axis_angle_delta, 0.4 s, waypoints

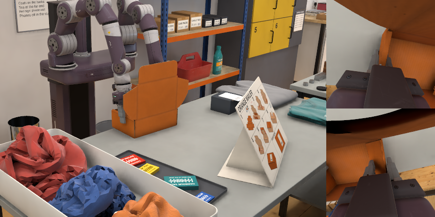R 437 -134 65, 19 -2 -98, -8 -100 1, 36. L 464 92 21, 36 -3 -93, -8 -100 0, 14. Base. Camera 1691 -1250 731, -64 68 -34, 72 69 3

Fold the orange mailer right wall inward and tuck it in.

right position: 1.3 -0.5 -2.9; rotation: -0.06 -1.00 0.01 11.1; gripper: 3.6
left position: 0.1 0.1 0.3; rotation: 0.07 -0.98 -0.17 1.1; gripper: 1.2
base: 0.0 0.0 0.0
